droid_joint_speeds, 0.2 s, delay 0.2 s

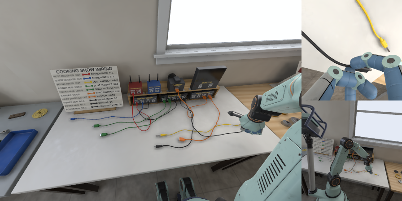R joints 47 11 118 -8 28 41, 271 -376 64, 3 -33 -94, 17 -93 33, 14, tips 0 28 99, 9 1 131, -8 1 131. Torso joints 164. Base. Head -8 45. Camera 61 199 596, 70 -10 -71, -14 -99 0

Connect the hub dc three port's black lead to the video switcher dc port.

[-0.18, 0.08, -0.22, 0.32, 0.15, -0.77, 1.00, 0.000, 0.000, 0.000, 0.000, 0.000, 0.000, 0.000, 0.000, 0.000, 0.000, 0.000, 0.000, 0.00, 0.00, 0.00]
